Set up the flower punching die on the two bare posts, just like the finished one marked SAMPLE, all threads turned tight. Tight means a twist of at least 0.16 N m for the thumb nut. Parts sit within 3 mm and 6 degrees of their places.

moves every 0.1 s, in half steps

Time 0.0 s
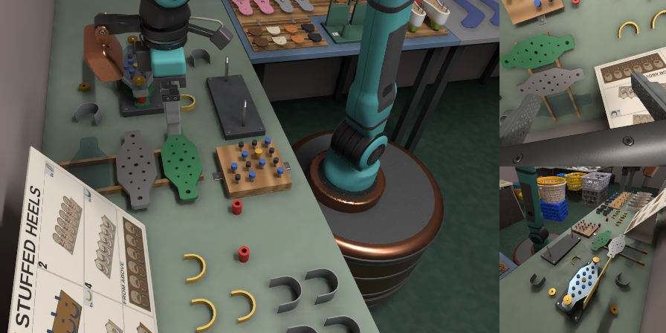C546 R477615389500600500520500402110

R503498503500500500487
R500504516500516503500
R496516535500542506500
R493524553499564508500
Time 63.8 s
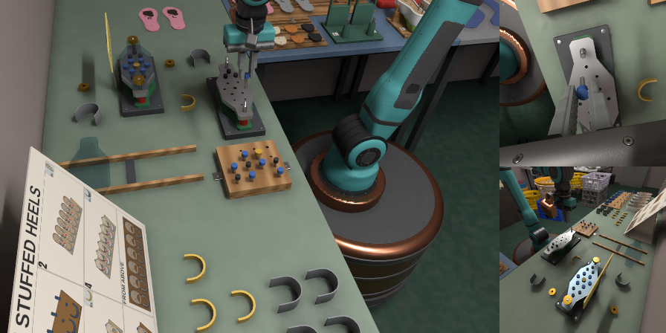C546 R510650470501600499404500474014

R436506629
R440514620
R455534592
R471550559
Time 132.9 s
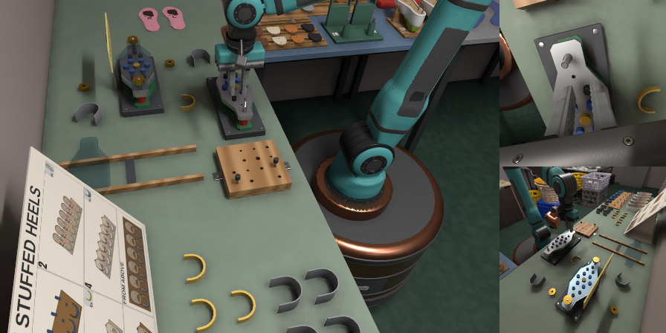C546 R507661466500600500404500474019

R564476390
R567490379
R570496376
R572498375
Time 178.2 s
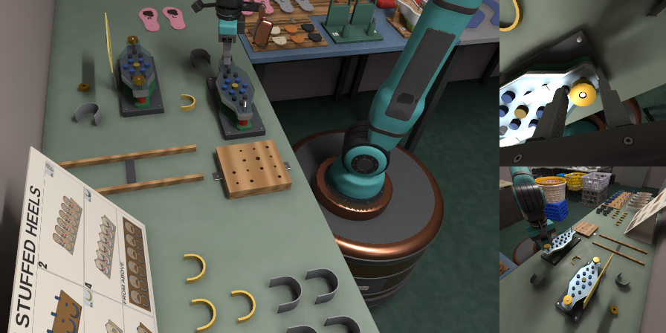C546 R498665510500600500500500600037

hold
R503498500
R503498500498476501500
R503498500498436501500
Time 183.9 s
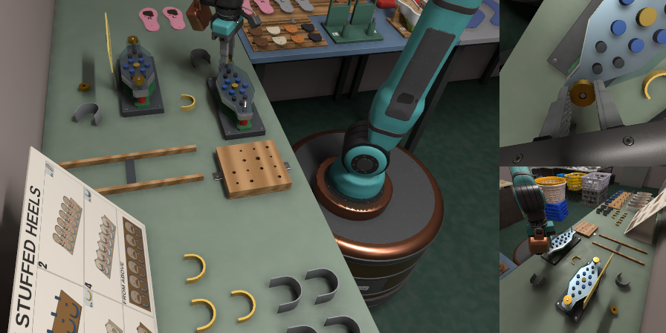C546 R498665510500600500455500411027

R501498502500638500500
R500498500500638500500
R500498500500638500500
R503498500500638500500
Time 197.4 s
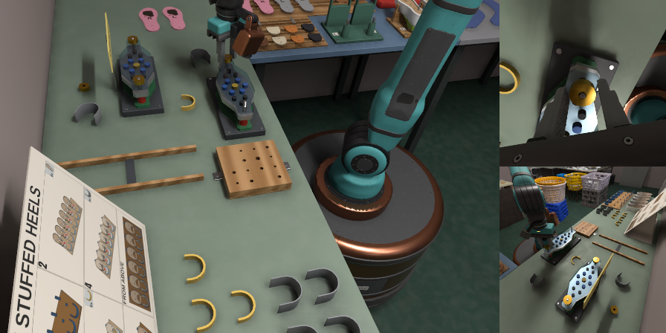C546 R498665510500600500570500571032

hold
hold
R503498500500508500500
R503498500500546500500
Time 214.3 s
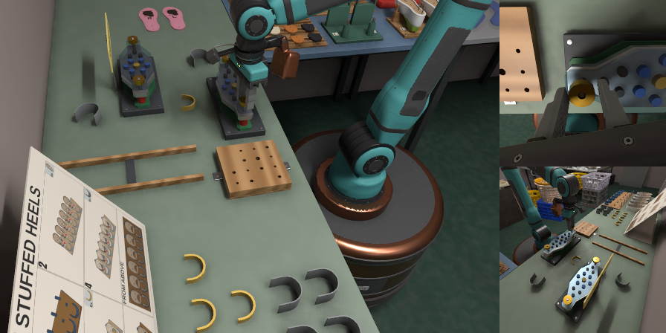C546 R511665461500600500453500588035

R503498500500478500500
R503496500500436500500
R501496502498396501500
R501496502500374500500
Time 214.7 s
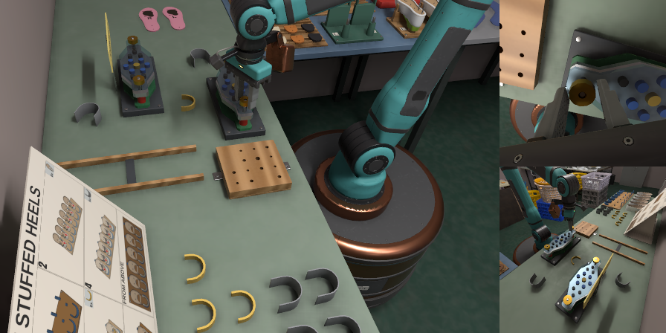C546 R511665461500600500425500566035

R501498502500366500500
R503498500500362500500
R503498500500362500500
R501498502500362500500
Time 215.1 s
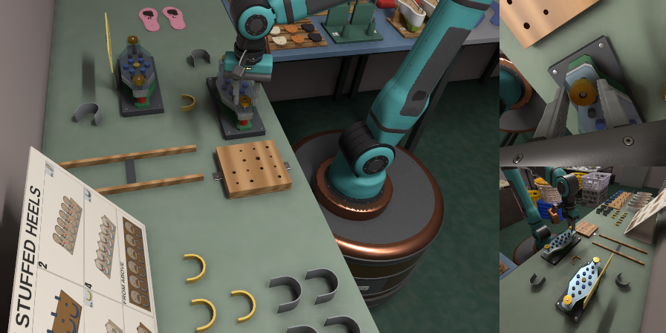C546 R511665461500600500400500494035

R501498502500362500500
R501498502500362500500
R501498502498362501500
R501498502498364501500
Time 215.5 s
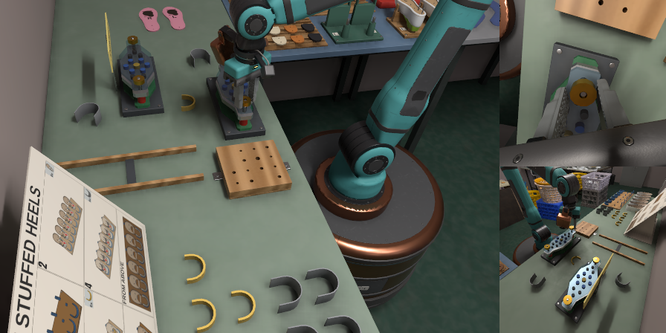C546 R511665461500600500434500425035

R501498502498364501500
R503498500500362500500
R503498500500362500500
R503498500500362500500
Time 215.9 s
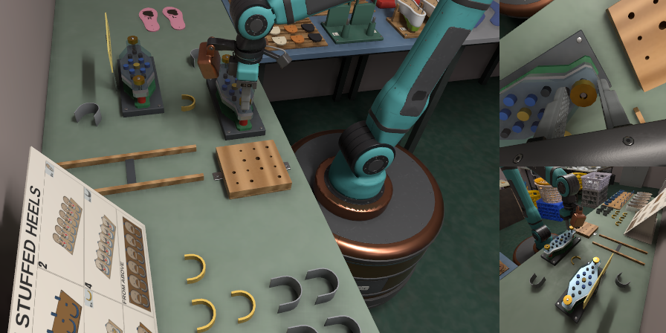C546 R511665461500600500506500400035

R501498502498362501500
R501498502498362501500
R501498502498364501500
R501498502500364500500
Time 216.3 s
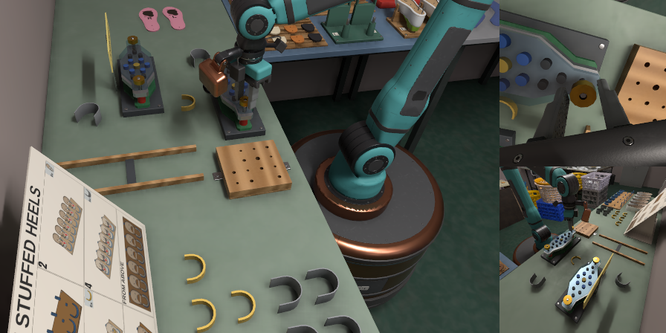C546 R511665461500600500575500434035

R500498500500364500500
R500498500500362500500
R501498502500362500500
R501498502500362500500
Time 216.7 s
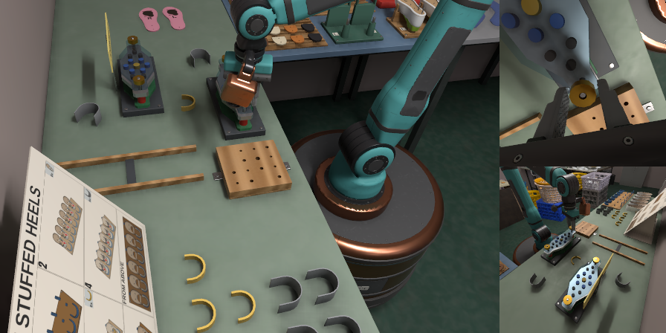C546 R511665461500600500600500506035

R501498502500362500500
R501498502500362500500
R501498502500362500500
R503498500500362500500
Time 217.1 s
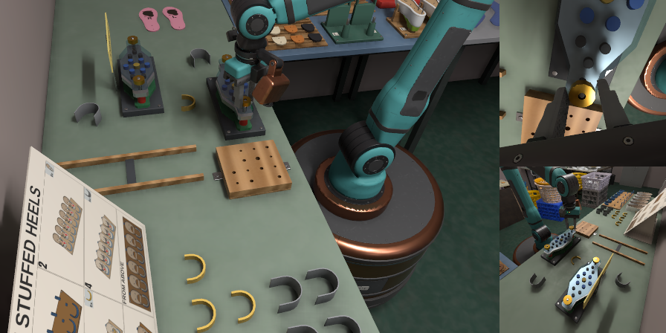C546 R511665461499600500566501575035

R503498500502386499500
R503498500502428499500
R500498500
hold
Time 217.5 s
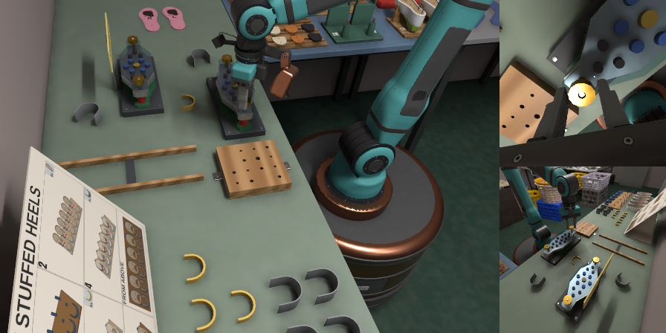C546 R511665461500600500531500595035

hold
hold
R501498502500500500479
hold
hold
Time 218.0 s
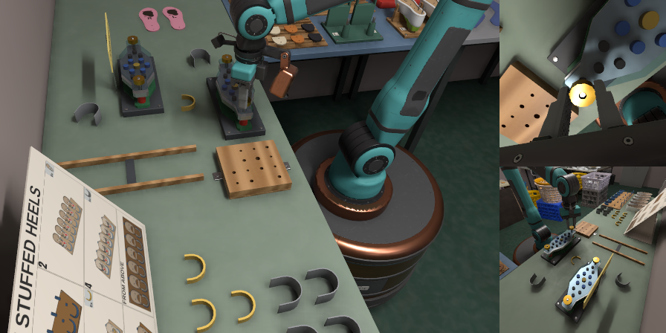C546 R511665461500600500530500595027

hold
R503498503500508500500
R503498503500544500500
R503498503500586500500
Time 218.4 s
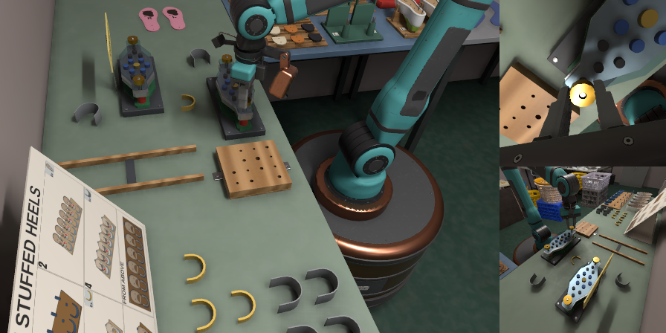C546 R511665461500600500536500593027

R503498503500618500500
R503500503500634500500
R501498502500638500500
R501498502500640500500
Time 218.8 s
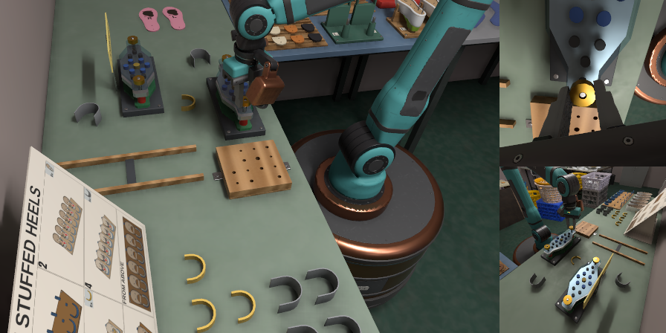C546 R511665461500600500588500548027

R501498502500638500500
R501498502500638500500
R501498502500638500500
R501498502500638500500
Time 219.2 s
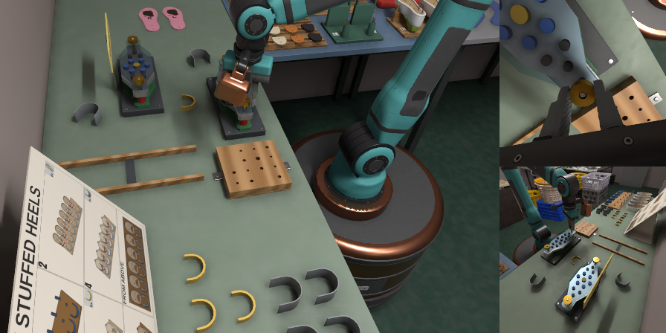C546 R511665461500600500596500472027

R501500502501638502500
R501500502501638502500
R501498502500638500500
R501498502500638500500
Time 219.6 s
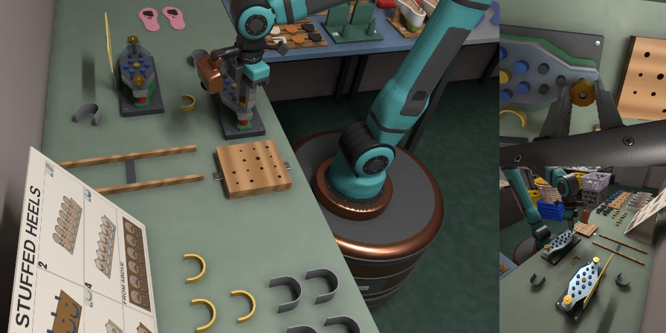C546 R511665461500600500548500412027

R501498502500638500500
R501498502500638500500
R501498502500638500500
R503498503500638500500
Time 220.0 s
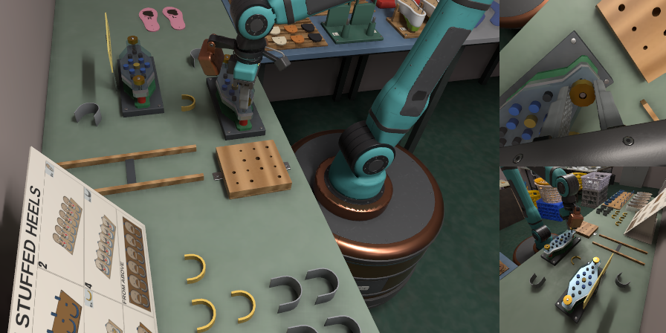C546 R511665461500600499472499404027

R503498503500638500500
R503500503502638499500
R503500503502638499500
R503500503500638500500
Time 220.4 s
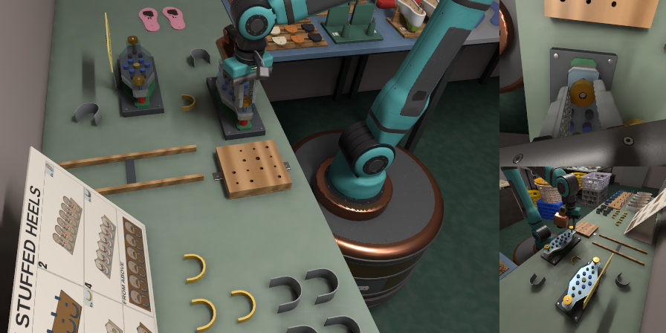C546 R511665461500600500412500452027

R503498503500638500500
R503498503500638500500
R503498503500638500500
R503498503499638498500
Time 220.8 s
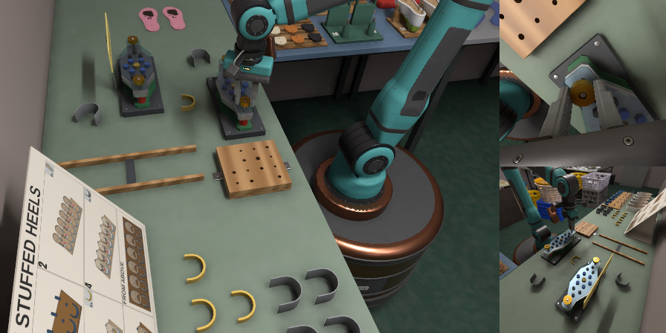C546 R511665461499600500404499529027

R503498503499638498500
R503498503499632498500
R503498503500596500500
hold
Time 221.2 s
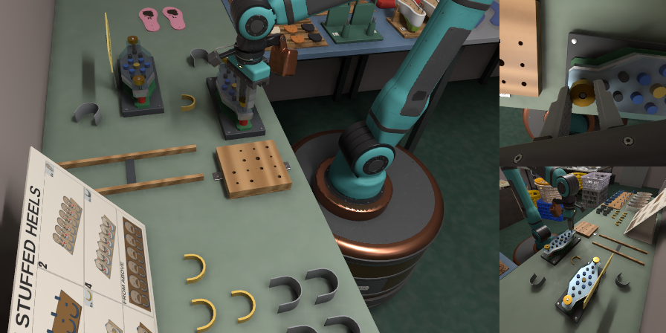C546 R511665461500600500448500585027

hold
hold
hold
hold
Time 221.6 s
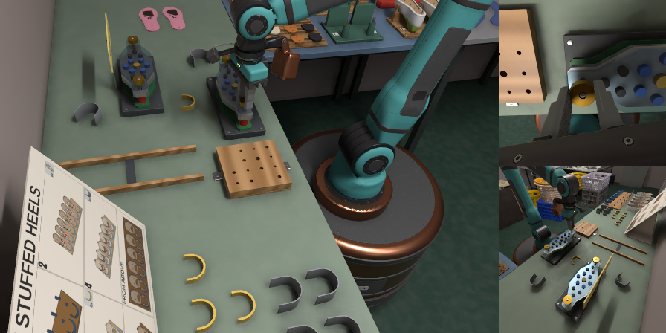C546 R511665461500600500455500589027

R503498503500500500510
R503498503500500500508
hold
hold
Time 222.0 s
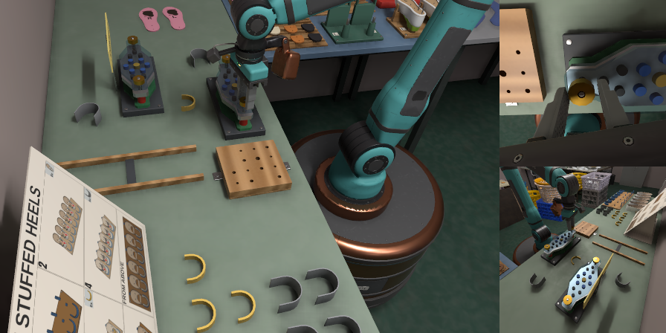C546 R511665461500600500456500590035

R500500500500476500500
R500498500500434500500
R501498502500396500500
R503498500500372500500
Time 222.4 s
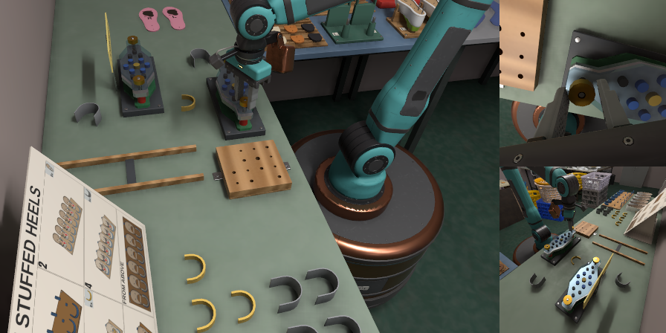C546 R511665461500600500426500567035

R503498500500364500500
R503498500500362500500
R501498502500362500500
R501498502501362502500
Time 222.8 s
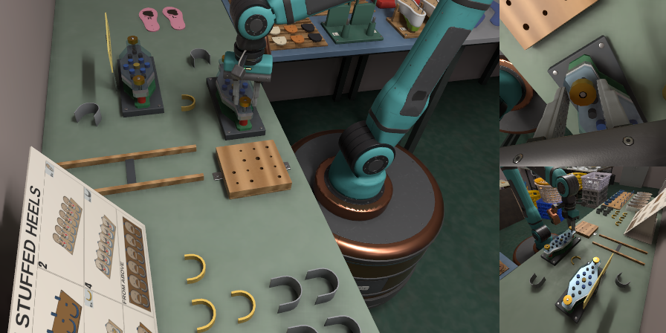C546 R511665461500600500400500495035

R501498502501362502500
R503498500500362500500
R503498500500364500500
R501498502500364500500
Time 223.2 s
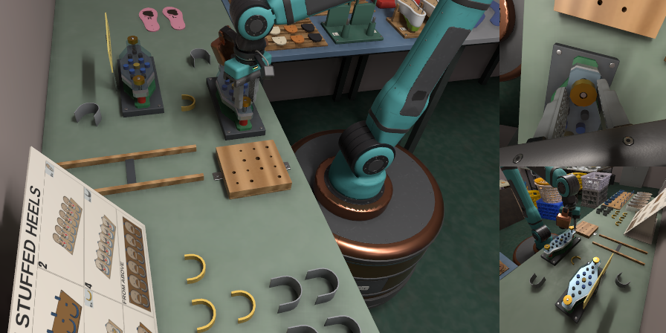C546 R511665461500600500433500426035

R501498502498362501500
R501498502498362501500
R501498502498362501500
R501498502500362500500
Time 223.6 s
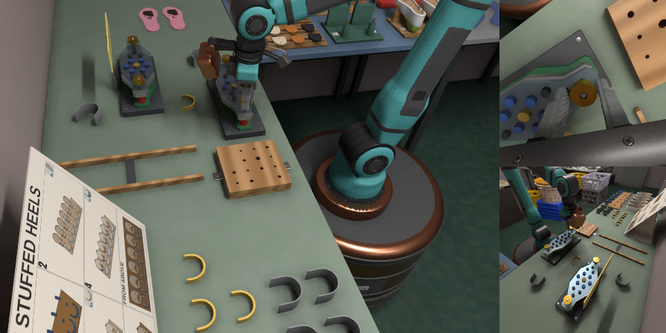C546 R511665461500600500505500400035

R501498502500362500500
R501498502500362500500
R503498500500362500500
R503498500500362500500
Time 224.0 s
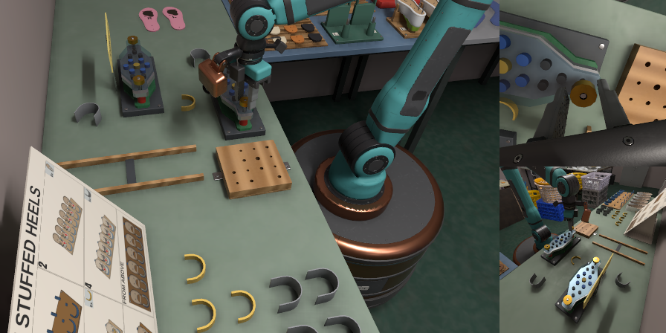C546 R511665461500600500574500433035

R501498502500362500500
R501498502499364498500
R501498502499364498500
R500498500499362498500
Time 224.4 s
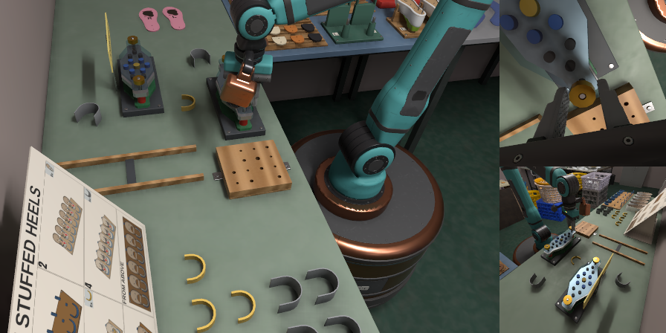C546 R511665461500600500600500505035

R500498500500362500500
R500498500500362500500
R501498502500362500500
R501498502500362500500
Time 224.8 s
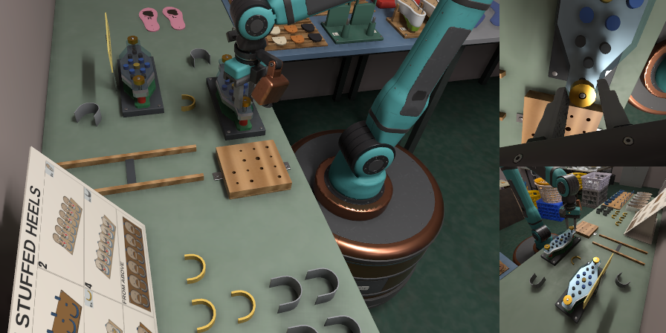C546 R511665461500600500567500574035

R501498502500386500500
R503498500500428500500
hold
hold
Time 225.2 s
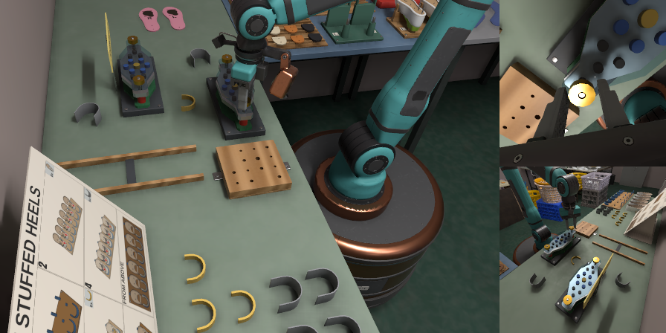C546 R511665461500600500532500595035

hold
hold
R501498502500500500479
hold
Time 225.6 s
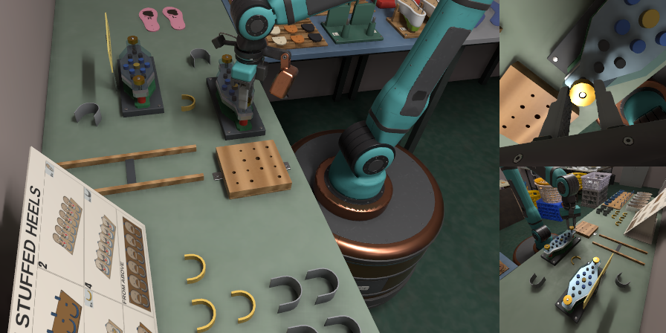C546 R511665461500600500531500595027

hold
hold
R501498502500508500500
R501498502500544500500
R501498502500586500500
